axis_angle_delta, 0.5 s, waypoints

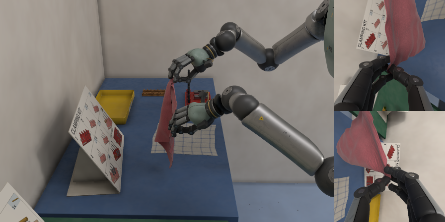R 651 -123 1214, 80 35 -49, 45 17 87, 0, tips 0 -7 143, 23 -2 144, 0 9 148, -23 3 144. L 640 90 1117, 76 -28 -59, -65 -24 -73, 0, tips 0 7 145, 23 0 145, 0 -9 149, -23 5 143. Base. Camera 589 1168 1699, 6 -90 -43, -100 -6 -2

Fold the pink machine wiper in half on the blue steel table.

right position: 2.3 0.2 -4.4; rotation: -0.10 0.11 -0.99 16.3; thumb: 0.0 0.7 -0.3; index: 0.0 0.0 0.0; middle: 0.0 -1.1 -0.5; ring: 0.0 0.0 0.0
left position: 3.1 2.0 2.0; rotation: 0.92 -0.32 0.22 16.4; thumb: 0.0 -1.3 -0.6; index: 0.0 0.3 -0.1; middle: 0.0 1.4 -0.6; ring: 0.0 0.0 0.0
base: 0.0 0.0 0.0
